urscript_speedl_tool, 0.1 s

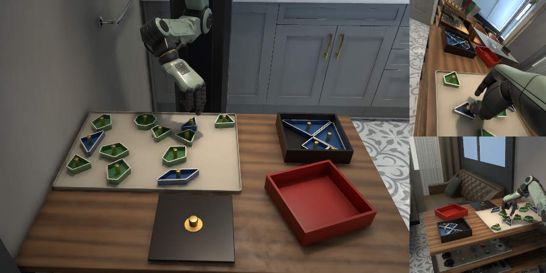R -36 620 934, 5 100 -5, 71 -8 -69, 10, tips 20 35 149, 21 77 151, 8 52 89, -13 49 79. Camera 707, 0 62 79, 100 0 0

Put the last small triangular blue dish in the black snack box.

speedl(in_tool([-0.007, -0.011, 0.047, 0.00, 0.00, 0.00]), a=5)
rq_move(232)
set_thumb([0.000, 0.000, 0.000])
set_index([0.000, 0.000, 0.000])
set_middle([0.000, 0.000, 0.000])
set_ring([0.000, 0.000, 0.000])
